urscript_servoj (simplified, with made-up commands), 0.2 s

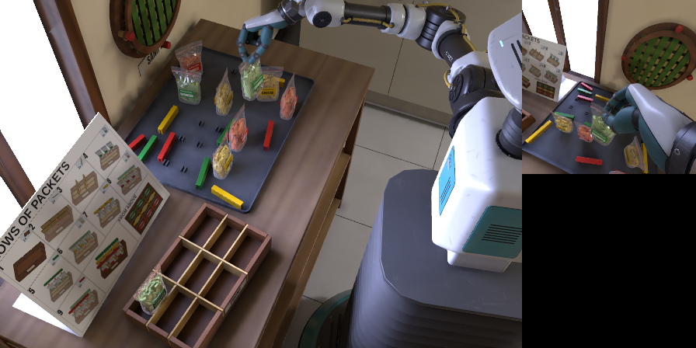R joints 10 71 109 73 -56 39, 505 -413 1076, 16 44 -89, 98 -21 7, 0, tips 17 46 122, 21 59 123, 4 56 121, -10 40 67, -22 39 60. Torso joints 381. Base. Camera 311 609 2044, 9 -57 -82, -99 -17 0
servoj([0.1684, 1.2314, 1.9058, 1.2756, -0.9806, 0.6847])
rq_move(255)
set_thumb([0.017, 0.046, 0.122])
set_index([0.021, 0.059, 0.123])
set_middle([0.004, 0.056, 0.121])
set_ring([-0.010, 0.040, 0.067])
set_little([-0.022, 0.039, 0.060])
set_torso([0.381])
set_base([0.000, 0.000, 0.0000])

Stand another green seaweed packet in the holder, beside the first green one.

servoj([0.1351, 1.1373, 2.0470, 1.0160, -1.0341, 0.9420])
rq_move(254)
set_thumb([0.018, 0.064, 0.113])
set_index([0.021, 0.050, 0.120])
set_middle([0.005, 0.051, 0.118])
set_little([-0.021, 0.039, 0.059])
set_base([0.000, 0.000, 0.0001])
